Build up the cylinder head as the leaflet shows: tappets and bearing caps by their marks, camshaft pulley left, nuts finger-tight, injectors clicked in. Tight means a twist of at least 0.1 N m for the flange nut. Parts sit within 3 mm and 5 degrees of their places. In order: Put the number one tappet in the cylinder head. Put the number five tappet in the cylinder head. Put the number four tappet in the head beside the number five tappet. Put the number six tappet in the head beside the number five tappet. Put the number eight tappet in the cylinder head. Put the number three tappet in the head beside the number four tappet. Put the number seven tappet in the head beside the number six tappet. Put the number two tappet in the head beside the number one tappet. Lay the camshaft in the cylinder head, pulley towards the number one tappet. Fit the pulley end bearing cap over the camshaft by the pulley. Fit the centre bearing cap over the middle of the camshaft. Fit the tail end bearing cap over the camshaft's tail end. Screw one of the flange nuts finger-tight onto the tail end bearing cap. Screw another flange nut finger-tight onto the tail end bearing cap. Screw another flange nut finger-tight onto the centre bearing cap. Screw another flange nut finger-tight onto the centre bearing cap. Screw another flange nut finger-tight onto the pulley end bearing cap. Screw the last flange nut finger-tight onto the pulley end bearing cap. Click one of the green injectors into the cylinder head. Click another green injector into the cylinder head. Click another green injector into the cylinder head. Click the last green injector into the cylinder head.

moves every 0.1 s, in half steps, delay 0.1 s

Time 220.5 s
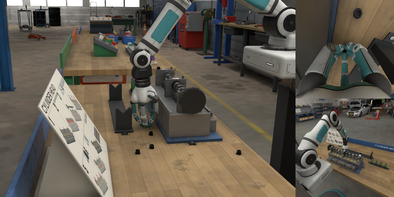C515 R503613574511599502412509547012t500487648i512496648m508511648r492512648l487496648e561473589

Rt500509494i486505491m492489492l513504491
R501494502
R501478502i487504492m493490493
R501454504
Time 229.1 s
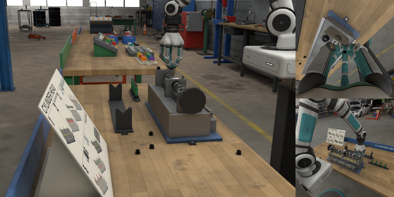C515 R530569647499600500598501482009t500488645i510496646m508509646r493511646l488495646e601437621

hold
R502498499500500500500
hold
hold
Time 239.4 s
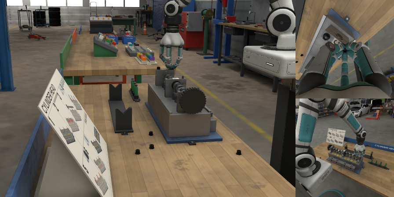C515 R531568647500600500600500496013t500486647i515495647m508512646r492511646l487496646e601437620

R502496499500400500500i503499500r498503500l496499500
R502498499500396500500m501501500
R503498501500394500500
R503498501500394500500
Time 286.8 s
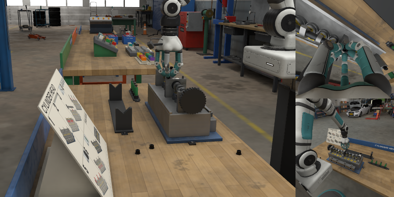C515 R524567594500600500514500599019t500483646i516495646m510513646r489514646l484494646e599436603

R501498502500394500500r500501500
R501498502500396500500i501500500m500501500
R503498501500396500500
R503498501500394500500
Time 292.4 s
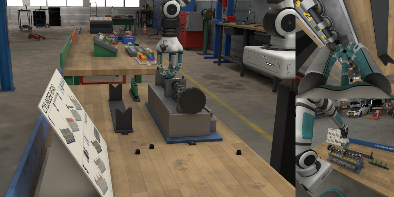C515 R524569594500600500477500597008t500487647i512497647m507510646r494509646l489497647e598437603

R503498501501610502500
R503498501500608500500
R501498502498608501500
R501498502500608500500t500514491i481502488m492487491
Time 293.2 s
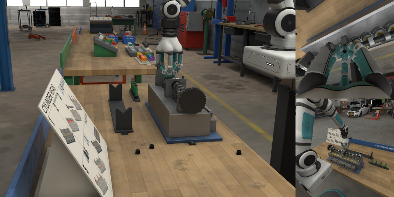C515 R524569594500600500595500531008t500487647i512496647m507510646r493509646l489497647e599437603

hold
hold
R501498502500502500500t500508496i489501494m496493496r504493495l511501494
R501498502500504500500t500501500i499500500m500499500r500499500l501500500
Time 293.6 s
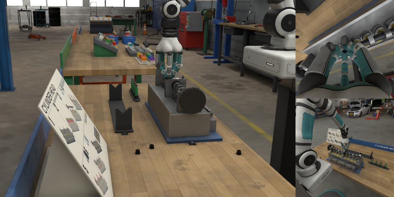C515 R524569594500600500596500528008t500487646i512496647m507510646r493509646l489497647e598437603

R501496502500498500500t500499500i501500500m500501500r499500500l499500500
R501496504501486502500r499500500
R503496503501458502500t500499499i500500499m500500499r500500499l500499499
R503494501500428500500i501499499m501500499r500500499l500499499
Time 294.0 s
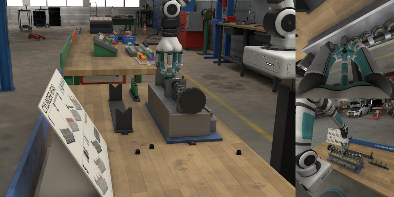C515 R524569594500600500594500535012t500485647i514496647m507511647r492511647l487496648e599437603

R503494501499408498500t500496499i504498499m503503499r498503499l497499499
R501496502500400500500t500497500
R501498502500396500500
R503498501500396500500i501500501m501501501l497499501
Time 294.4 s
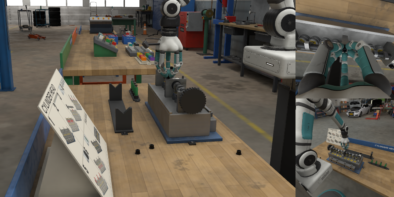C515 R524568594500600500559500581017t500482646i517495646m509513646r490512646l485495646e599437603

R503498503500396500500r500501501l498499500
R503498503500394500500r500501501
R503498501500394500500
R501498502500394500500
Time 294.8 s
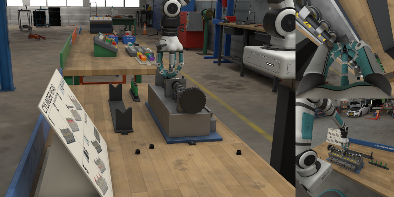C515 R524568594500600501485499599020t500482647i518494647m510515647r490514646l483494646e599437603

R501498502500396500500
R501498502499396498500
R503500501499394498500
R503500501500394500500
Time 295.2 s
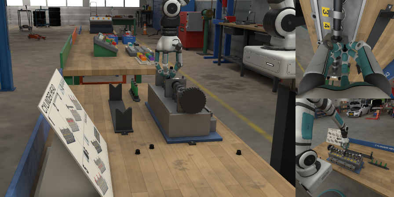C515 R524568594500600500420500560020t500482647i518494647m510514647r490514647l482494646e599437603

R503498503500396500500
R501498502500396500500
R501498502500394500500
R503498501500394500500
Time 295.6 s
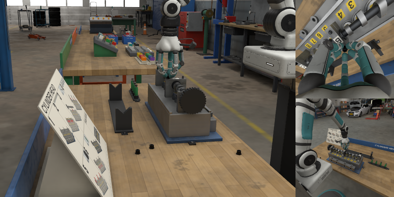C515 R524568594500600500401500486020t500482647i518494647m510514647r490514647l482494646e599437603

R503498501500394500500
R501498502500396500500
R501498502500396500500
R503498501500394500500
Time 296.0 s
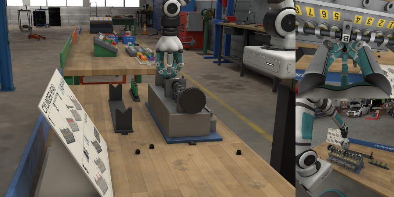C515 R524568594500600500440500420020t500482647i518494647m510514647r490514647l482494646e599437603

R503500501500394500500
R501500502500394500500
R501498504500396500500
R503498503500396500500
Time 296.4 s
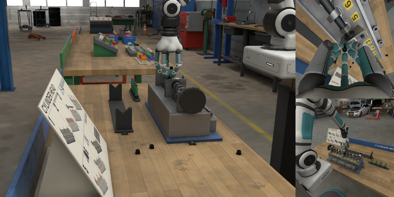C515 R524568594500600500523500403020t500482647i518494647m510514647r490514647l482494646e599437603

R503498501500394500500
R503498501500394500500
R501498502500396500500
R501498502500396500500
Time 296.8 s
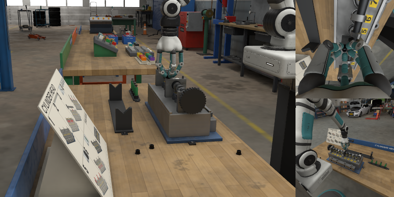C515 R524568594500600500585500447020t500482647i518494647m510514647r490514647l482494646e599437603

R503498501500414500500
R503498501498454501500
hold
hold
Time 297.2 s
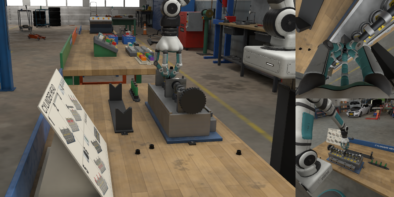C515 R524568594500600500600500494020t500482647i518494647m510514647r490514647l482494646e599437603

R501502504500498500500t500501500i498500500m499499500r501499500l501500500
R501506502t500505500i495501500m497496500r503496500l504501500
Ri495502500
R503500501500506500500t500505500i494502500m497496500r503496500l504502500
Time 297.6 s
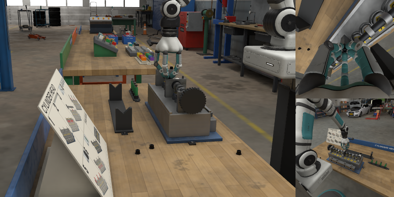C515 R524569594500600500600500495016t500484647i515495647m509513647r491513647l484495647e599437603

R503498503500522500500t500505500i494502500m497496500r503495500l505502500
R503500501500542500500t500500499i498501499m500500499r500499499
R503500501500570500500t500503498i495502497m497496497r503495497l504501498
R503500501500592500500t500508495i488504492m492491493r507489492l510503493
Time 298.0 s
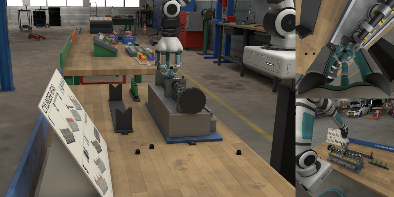C515 R524569594500600500598500479011t500486648i512496648m508511648r492511648l487496648e599437603

R503500501500604500500t500513493i482507488m488486489r511484489l516505489
R501498502500606500500t500513492i481508487m488485488r512484487l517505488
R501498502500606500500i482508488m488486489
R503498501500606500500t500512493i483508488
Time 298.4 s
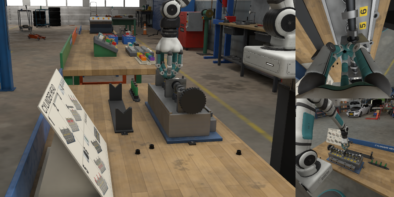C515 R524569594500600500559500419009t500488646i511495647m508509646r493510647l488496646e598437603

R503496501500606500500r511484488
R503496501500606500500
R501498502500606500500
R501498502500606500500
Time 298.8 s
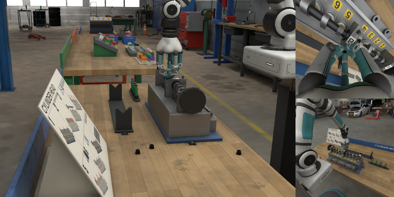C515 R524569594500600500484500401009t500488646i511495646m508509646r493511647l488496646e598437603

R503496501500606500500
R503498501500606500500
R503498503500604500500
R503496503500604500500i484509489m487487490r511483488
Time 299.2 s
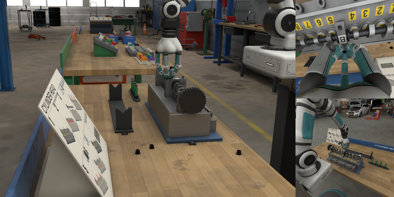C515 R524569594500600500419500441009t500488646i510496646m508509646r493511647l488496646e598437603

R503498503500606500500
R503498503500606500500
R503498503500606500500
R503498503500606500500
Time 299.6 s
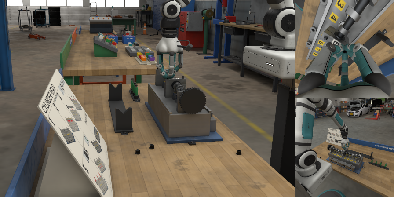C515 R524569594500600500403500524009t500488646i511496646m507510647r492511647l488496646e598437603

R503498503500606500500
R503498503500606500500t500511494m487487488r511483487l516505490
R503498503500606500500
R503498503500606500500
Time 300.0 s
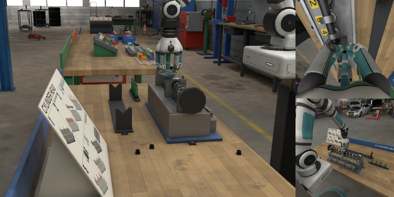C515 R524569594500600500449500586009t500488646i511496646m507510646r492510647l488496646e598437603

R503498503498606501500
R503498503498606501500
R503498501500606500500
R503498501500606500500
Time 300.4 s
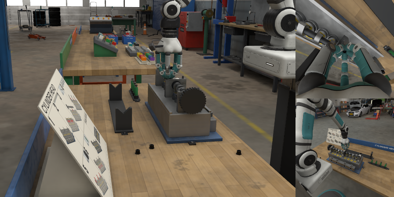C515 R524569594500600500525500597009t500488646i511496646m507509646r492510647l488496646e598437603

R503498501500606500500
R503498501500606500500
R503498501500604500500
R503498501500578500500
